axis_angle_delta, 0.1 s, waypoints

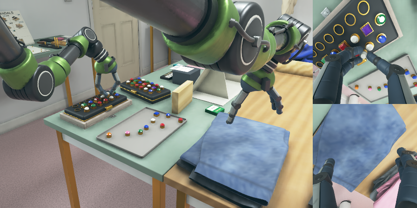R 723 -21 160, 19 6 -98, 91 -39 15, 126, tips 0 -75 146, 12 74 147, -12 74 147. L 523 543 88, 1 0 -100, 93 -37 1, 6, tips 0 12 145, 12 -12 147, -12 -11 146. Camera 108 -409 503, 52 74 -42, 82 -57 -1

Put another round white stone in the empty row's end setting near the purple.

right position: 0.0 0.0 0.0
left position: 2.4 6.2 0.0; rotation: 0.05 0.04 -1.00 3.6; gripper: 0.0; thumb: 0.0 -1.2 -0.5; index: 0.0 1.1 -0.4; middle: 0.0 1.0 -0.4
